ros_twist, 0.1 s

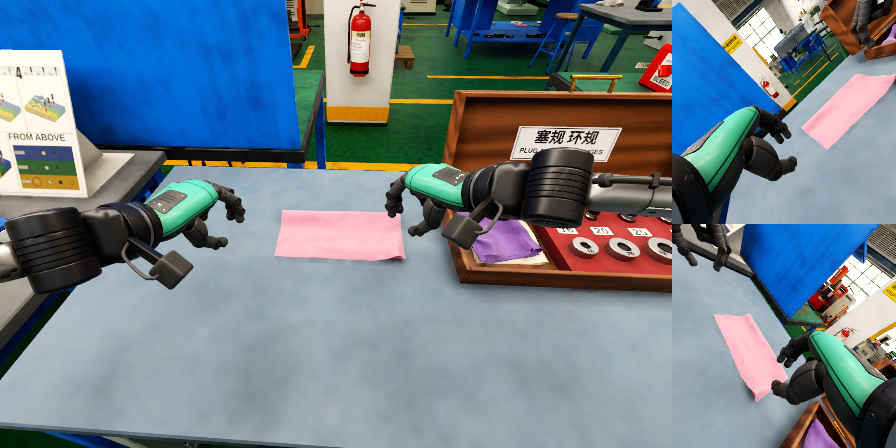R 508 -79 112, 25 18 -95, 74 60 30, 28, tips 15 25 124, 23 68 125, 6 69 126, -10 40 66, -21 39 59. L 473 207 110, 41 -12 -91, -86 28 -42, 29, tips 15 -25 124, 24 -69 125, 6 -69 125, -10 -41 66, -22 -40 59. Base. Head 4 36. Camera 149 6 443, 72 6 -70, 7 -100 -1

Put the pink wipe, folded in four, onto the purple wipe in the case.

right_twist: {linear: {x: 0.038, y: 0.023, z: 0.062}, angular: {x: -0.17, y: 0.23, z: 0.55}}
right_gripper: {position: 0.028}
right_thumb: {thumb_x: 0.000, thumb_y: 0.000, thumb_z: 0.000}
right_index: {index_x: 0.000, index_y: 0.000, index_z: 0.000}
right_middle: {middle_x: 0.000, middle_y: 0.000, middle_z: 0.000}
right_ring: {ring_x: 0.000, ring_y: 0.000, ring_z: 0.000}
right_little: {little_x: 0.000, little_y: 0.000, little_z: 0.000}
left_twist: {linear: {x: -0.014, y: 0.076, z: 0.091}, angular: {x: 0.06, y: 0.23, z: -0.03}}
left_gripper: {position: 0.029}
left_thumb: {thumb_x: 0.000, thumb_y: 0.000, thumb_z: 0.000}
left_index: {index_x: 0.000, index_y: 0.000, index_z: 0.000}
left_middle: {middle_x: 0.000, middle_y: 0.000, middle_z: 0.000}
left_ring: {ring_x: 0.000, ring_y: 0.000, ring_z: 0.000}
left_little: {little_x: 0.000, little_y: 0.000, little_z: 0.000}
cmd_vel: {linear: {x: 0.000, y: 0.000}, angular: {z: 0.00}}
head: {pan: 0.00, tilt: 0.00}
